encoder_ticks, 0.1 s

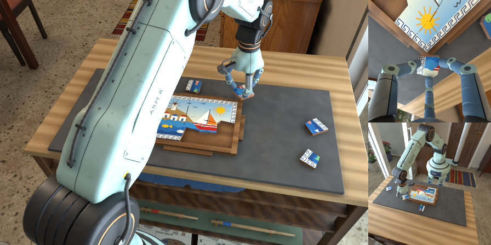R joints 15 43 78 3 50 -36, 565 -153 74, 1 0 -100, 94 33 1, 43, tips 0 -28 146, 27 15 146, -26 14 146. Torso joints 280. Base. Camera -158 -209 718, 63 22 -75, 28 -96 -5
2216,2540,2941,2079,2620,1641,43,0,-28,146,27,15,146,-26,14,146,280,0,0,2048

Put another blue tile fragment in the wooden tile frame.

2220,2456,3111,2079,2542,1371,28,0,-22,144,17,10,143,-17,10,143,280,0,0,2048
